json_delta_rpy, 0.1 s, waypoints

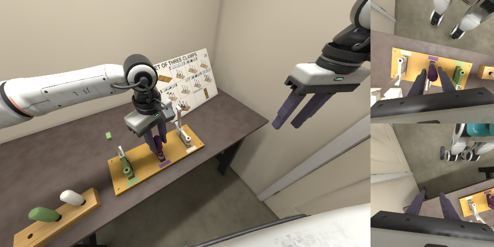R 339 -370 1068, 0 0 -100, 15 99 0, 50. L 429 16 961, 0 0 -100, -63 77 0, 39. Base. Camera 149 -18 1340, 68 -15 -72, -22 -97 0

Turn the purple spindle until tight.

{"right": {"position": {"x": -0.2, "y": -0.2, "z": 0.2}}, "left": {"rotation": {"roll": -0.4, "pitch": 0.3, "yaw": 40.7}}, "base": {"forward": 0.4, "left": 0.0, "turn_left": 0.0}}
